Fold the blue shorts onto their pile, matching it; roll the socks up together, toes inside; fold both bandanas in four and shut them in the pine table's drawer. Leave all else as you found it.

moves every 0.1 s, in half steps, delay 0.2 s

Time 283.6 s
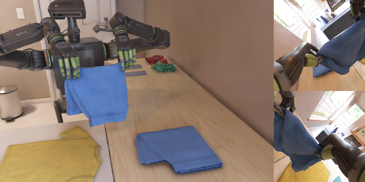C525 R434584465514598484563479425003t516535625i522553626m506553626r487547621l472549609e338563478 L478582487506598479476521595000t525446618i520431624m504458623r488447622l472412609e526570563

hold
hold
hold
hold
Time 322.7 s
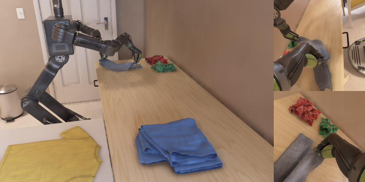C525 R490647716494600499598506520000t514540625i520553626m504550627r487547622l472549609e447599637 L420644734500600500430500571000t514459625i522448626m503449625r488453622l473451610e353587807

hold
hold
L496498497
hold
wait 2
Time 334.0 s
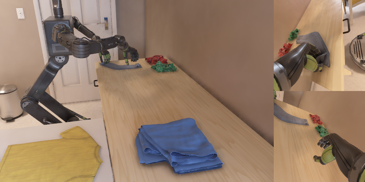C525 R481626645509598515553483583043t515518624i521576625m504576625r488576622l472578609e419579556 L419658755504600496430506571028t515475624i521432625m504432625r488433622l472431609e343577808

L501502496t500495500i500505500m500504501r500505500l500505500
L501504496t500495500m500504501r500505500l500505500
L503504496500500500500t500495500i500504500m500504500r500505500l500505500
L500504498t500495500i500505500m500505500r500505500l501505500
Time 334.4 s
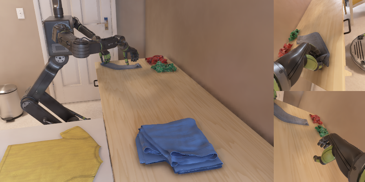C525 R481626645509598515553483583043t515518624i521576625m504576625r488576622l472578609e419579556 L420658754505600496429506571017t515469625i521437625m504438625r488439622l472438609e344578808

L500504498t500495499m500504500r500505500l501506500
L501502496t500494499i500505500m500504500r500505500l500505500
L500504498500500502500i500505500m500504500r500505500l500505500
Lt500495500i500505500m500504500r500506500l500505500
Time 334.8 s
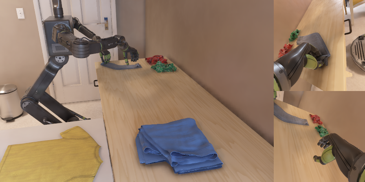C525 R481626645509598515553483583043t515518624i521576625m504576625r488576622l472578609e419579556 L421658753505600496429507571007t515465624i521442625m504443625r488446622l473445609e345579808

Lt500494500i500506500m500504501r500505500l500504500
L496504501500500500500t500498499i500507499m500505500
Li500508498m500506500
Lt500492498i500505498m500502499
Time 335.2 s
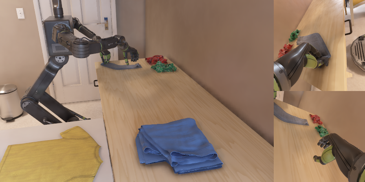C525 R481626645509598515553483583043t515518624i521576625m504576625r488576622l472578609e419579556 L421658753505600495429507570004t515465626i521447627m504447626r488452622l472450609e345579808

Lt502477493i499510496m500503497
Lt504464486i498515493m501506496
Lt505456478i498520490m501510495
hold
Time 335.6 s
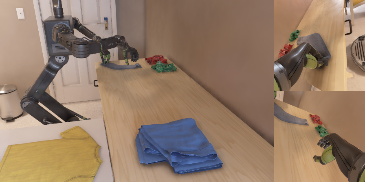C525 R481626645509598515553483583043t515518624i521576625m504576625r488576622l472578609e419579556 L421658753505600495429507570002t515466626i521450625m504448625r488453622l472451609e345579808

hold
L498504500
Li498523489
Lt506459479
hold
L500496498503500505500
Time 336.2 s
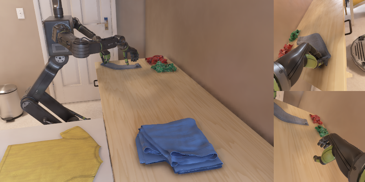C525 R481626645509598515553483583043t515518624i521576625m504576625r488576622l472578609e419579556 L421658753505600495429507570001t514464625i521448626m504447625r488453622l472451609e345579808

L501492496512500513500
L506488493518500520500
L508484491520500521500
L508480491520500521500
